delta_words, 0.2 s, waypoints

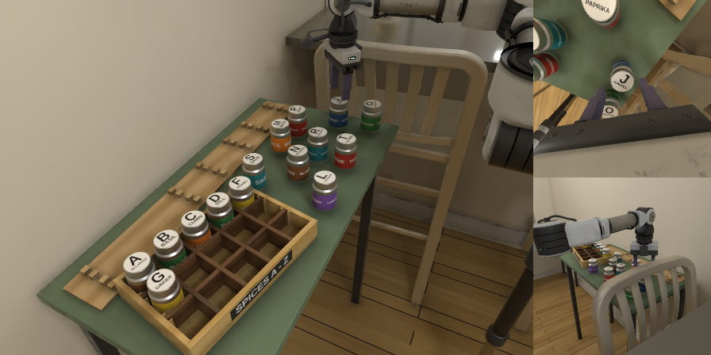R 159 474 945, 0 100 1, -27 -1 96, 58. Base. Camera 585, -4 62 78, 100 7 0

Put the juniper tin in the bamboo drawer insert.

R left 1 down 12 away 1 B500500500
